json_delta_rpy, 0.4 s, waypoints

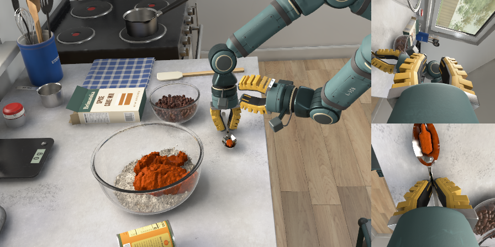R 669 -96 23, -2 17 -99, 99 13 0, 5. L 618 7 194, 93 -36 0, 2 6 100, 28. Camera 635 1008 813, 11 -81 -57, -99 -7 -8

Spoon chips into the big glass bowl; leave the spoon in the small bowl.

{"right": {"position": {"x": -0.2, "y": -0.1, "z": 55.4}, "rotation": {"roll": 0.0, "pitch": -0.2, "yaw": 2.9}, "grip": 0.00}, "left": {"position": {"x": -0.3, "y": 0.1, "z": 0.4}, "grip": 0.31}}
